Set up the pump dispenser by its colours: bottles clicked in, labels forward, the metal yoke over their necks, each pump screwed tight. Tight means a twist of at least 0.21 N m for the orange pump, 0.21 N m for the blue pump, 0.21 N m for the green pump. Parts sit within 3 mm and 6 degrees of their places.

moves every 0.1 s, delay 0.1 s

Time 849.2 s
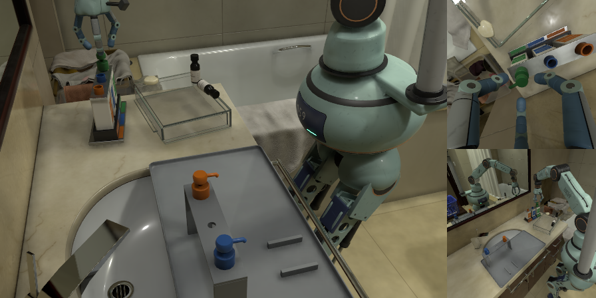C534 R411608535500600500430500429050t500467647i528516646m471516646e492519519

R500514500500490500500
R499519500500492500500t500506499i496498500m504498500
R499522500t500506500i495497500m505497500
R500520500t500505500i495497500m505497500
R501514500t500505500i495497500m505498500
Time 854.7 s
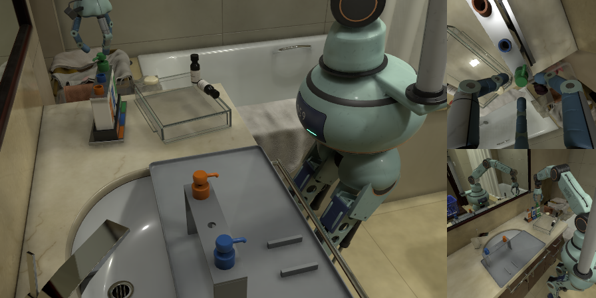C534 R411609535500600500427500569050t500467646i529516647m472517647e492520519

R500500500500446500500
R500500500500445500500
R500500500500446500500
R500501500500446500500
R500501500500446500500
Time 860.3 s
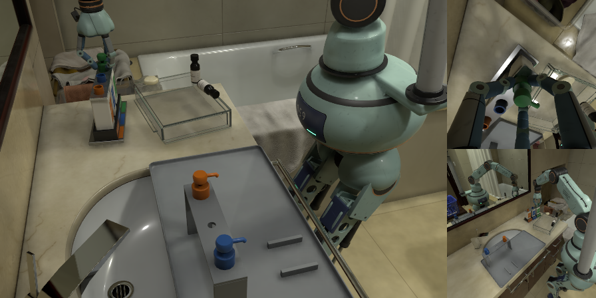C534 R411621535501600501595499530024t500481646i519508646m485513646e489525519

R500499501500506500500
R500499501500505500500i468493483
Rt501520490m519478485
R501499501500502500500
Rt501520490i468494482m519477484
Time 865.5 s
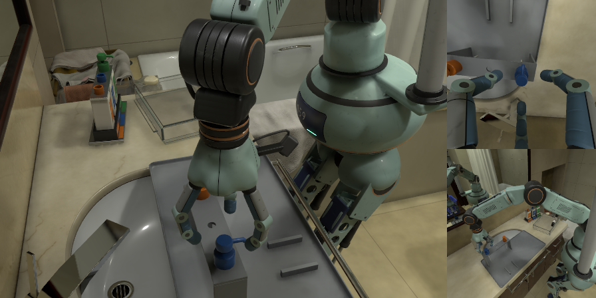C534 R494609364500600500484500401071t500456647i538522647m462522646e531522439

R499513500t500513500i490494500m510494501
R498526499i489494500m510494501
R498530499t500513499i489494500m510494500
R499527500t500514499i489494499m512493499
R500517500t500512500i489494500m512493500
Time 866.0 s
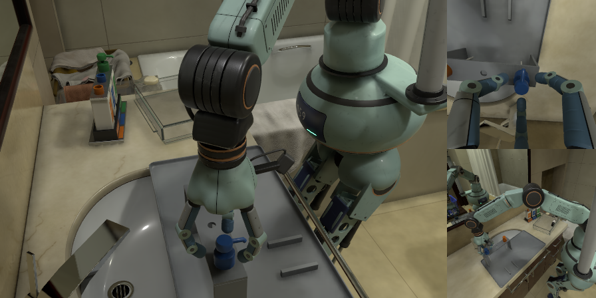C534 R494618364500600500484500401049t500469647i528516647m471517647e530526437

R501508500t500503499i496498499m504498499
Rt500506497i491494496m509495496
Rt500503499i497498499m503498499
R500500500t500508498i492495497m509495497
Rt500512496i487492494m514492494
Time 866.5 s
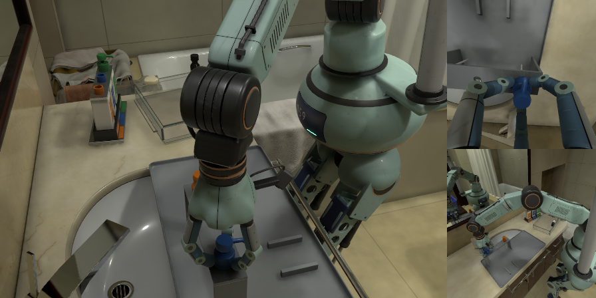C534 R494623364500600500484500401028t500479645i519511645m481511646e529528436

Rt500513494i484491492m517490491
Rt500513495m516491492
hold
hold
R500487500
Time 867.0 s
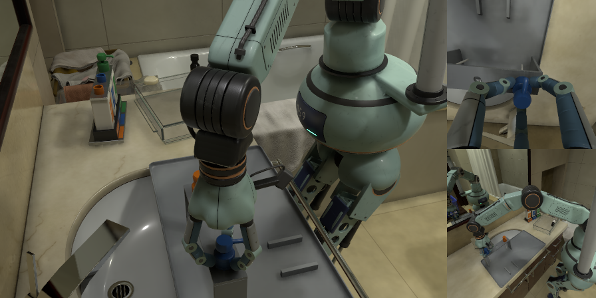C534 R494623364500600500484500401026t500480646i518511646m482511646e529528436

R500472500
R500457500
R500448500
R499444501
R498444504
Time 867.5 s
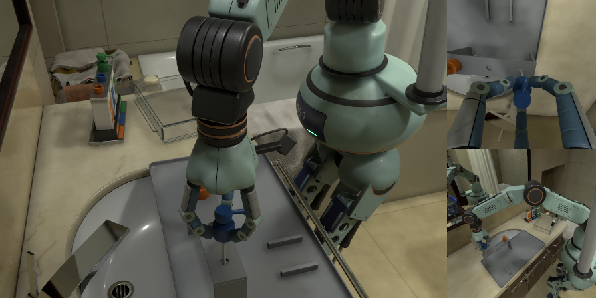C534 R494606364500600499484499401026t500480646i518511646m482511646e531521439

R492450516501501500500
R485459530501502500500
R478470542500503500500
R475480549500504500500
R473488552501505499500
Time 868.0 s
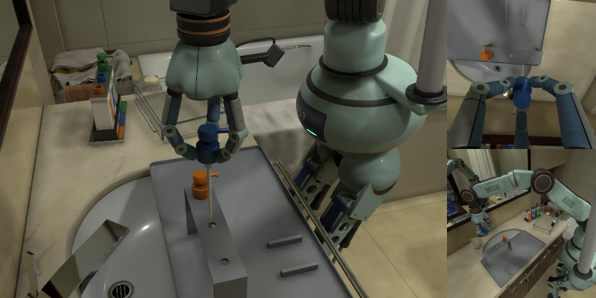C534 R487581376500600500481499402026t500480646i518511646m482511646e531508451

R472492554501506500500
R472496554501507500500
R473499553500506500500
R472501555500506500500
R472502555501506500500
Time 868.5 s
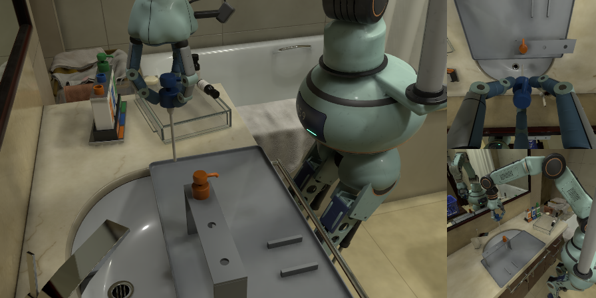C534 R472577405500600499471500404026t500480646i518511646m482511646e529496469

R472503555501506500500
R472504554501506500500
R472504554501507500500
R472504554501507500500
R472504553501506501500
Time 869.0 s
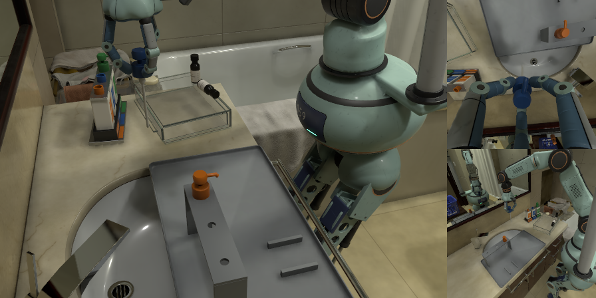C534 R456579435501600500459500409026t500480646i518511646m482511646e526492482

R472504554501506501500t500513494i486490493m517492492
R473504554500506500500
R472504554500506500500
R472504554501506500500
R472504554501506500500
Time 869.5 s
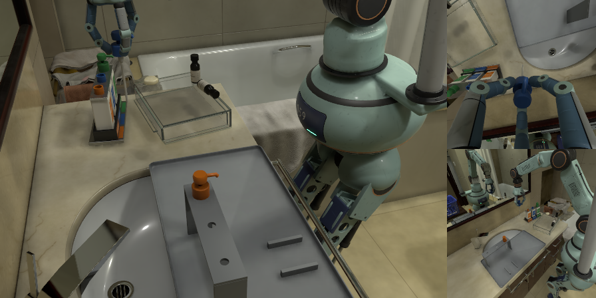C534 R441581465501600499449500414026t500481646i519511646m482511646e520493491

R472504554501506501500i484491492m515491492
R472505554501506501500
R473505554500506500500
R473506552500504500500
R473507551501503501500
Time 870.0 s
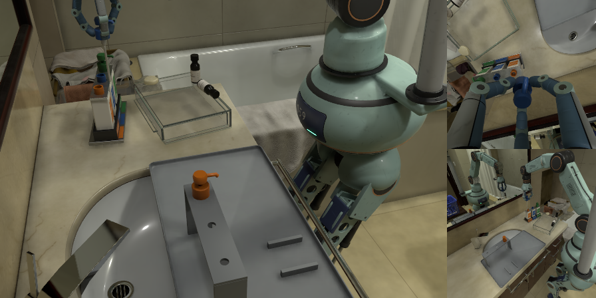C534 R425583494501600499440500420026t500481646i519511646m482511646e509500501

R476508547
R482508537501501500500
R487507524
R493504511
hold
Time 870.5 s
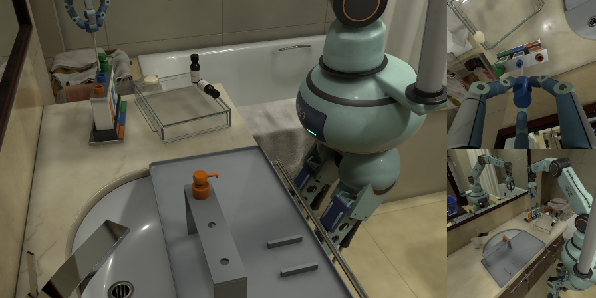C534 R413587517501600500437501422026t500481646i519511646m482511646e498510510

R501500500500500501500
hold
R500500500
Ri484492493
R500503500500497499500
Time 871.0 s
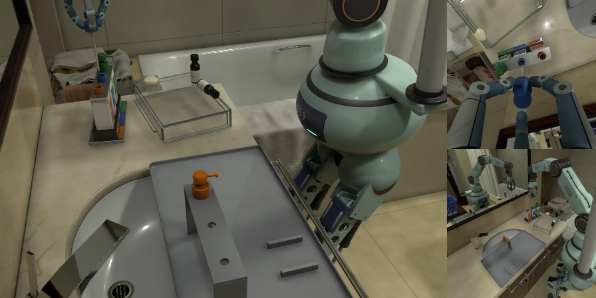C534 R413588518500600500437500422026t500481646i519511646m482511646e498510510

R500508501501495498500
R500516501
R500524500500498499500
R500531500
R500537500
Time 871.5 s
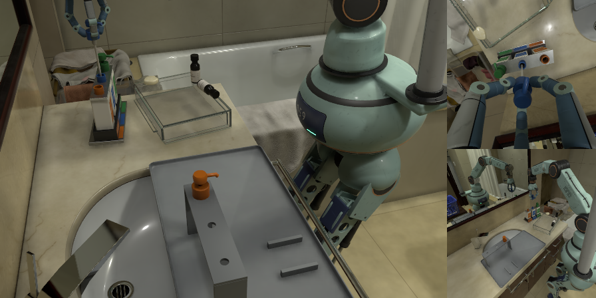C534 R413594518502600501441502419026t500481646i519512646m482511646e496513510

R500539500
R500537500
R500531500
R500523500500499501500
R500514500500492501500
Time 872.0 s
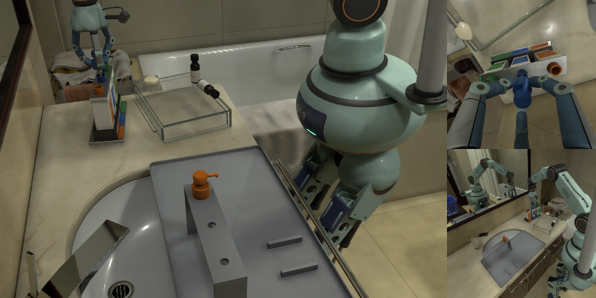C534 R413614518503600501441502419026t500481646i519512646m482511646e492519511

R500507500500482500500
R500504500500469500500
R500503500500458500500
R500502500500453500500
R500502500500457500500
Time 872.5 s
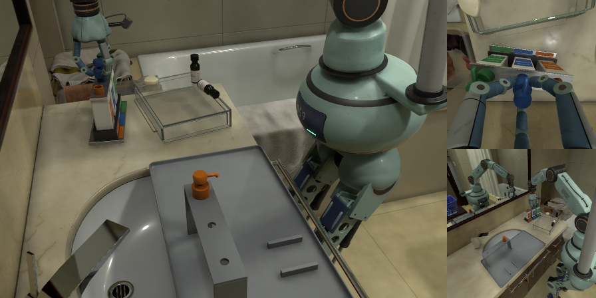C534 R413618518502600501483502401026t500481646i519512646m482511646e491520510

R500501500500474500500
R500500500500491500500
hold
hold
R500503500
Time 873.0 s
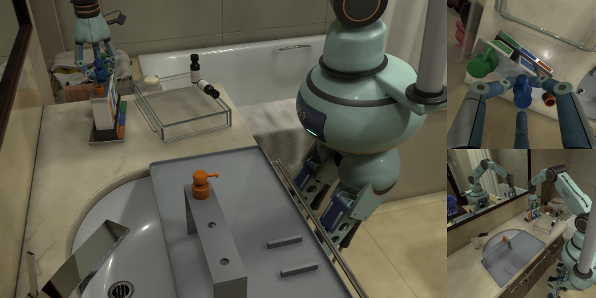C534 R413619518501600502524502403026t500481646i519512646m482511646e491520510

R500506500500503500500
R500505500500514500500
R500502500500527500500
R500502500500542500500
R500502500500553500500
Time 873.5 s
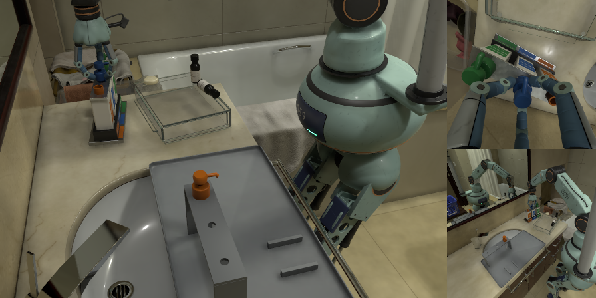C534 R413620518501600502504502400026t500481646i519511646m482511646e491521510

R501502500500559500500
R501502500500559500500
R500502500500558500500
R500502500500559500500
R500502499500559500500i484492492m515492493
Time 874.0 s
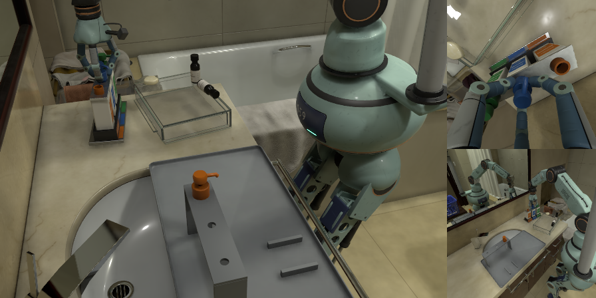C534 R413620518502600500415501447026t500481646i519511646m482511646e491521511

R500502499500560500500
R500502499500559500500
R500502499500559500500
R499502500500559500500
R499502500500559500500
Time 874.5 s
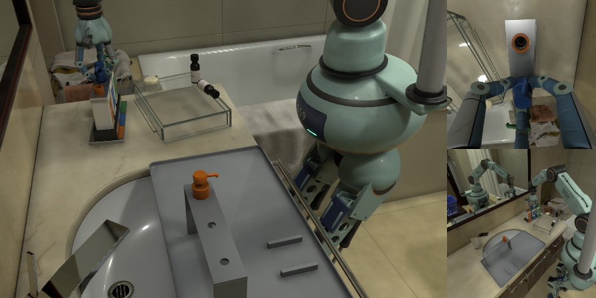C534 R414621518500600499414501551026t500481646i519511646m482512646e491520511

R499502500500558500500
R499502500501558500500
R499502500501559500500
R499502500500560500500
R499502500500559500500
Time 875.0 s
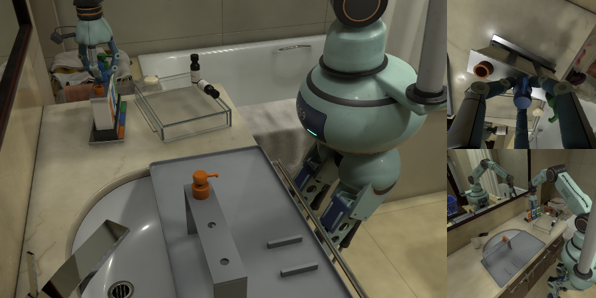C534 R413621517499600500506500600026t500481646i518511646m482511646e491520510

R499502500500559500500
R499502500500558500500
R499502501501557500500
R500501501501547500500
R500501500500535500500
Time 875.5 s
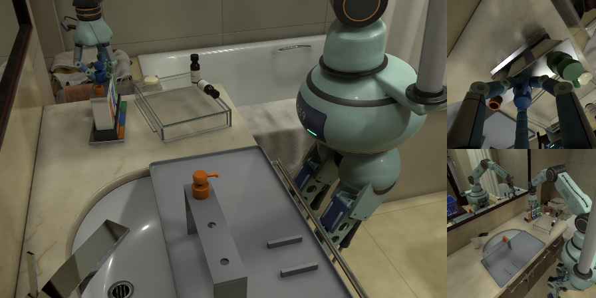C534 R413621517499600501591500542026t500481646i518512646m482512646e491520510

R500502500500519500500
hold
R500501500500501500500
hold
Rt500510496i488494495m511493495
